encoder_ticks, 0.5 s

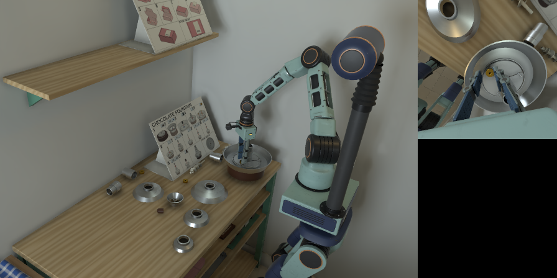R joints 60 41 46 118 -46 41 -37, 420 -164 903, 0 -1 -100, 80 -60 0, 33. Torso joints 400. Base. Camera -223 1291 1897, 43 -75 -50, -85 -53 6
2734,2510,2571,3394,1522,2512,1624,33,400,0,0,2048

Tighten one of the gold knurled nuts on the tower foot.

2832,2616,2693,3388,1366,2590,1008,33,400,0,0,2048
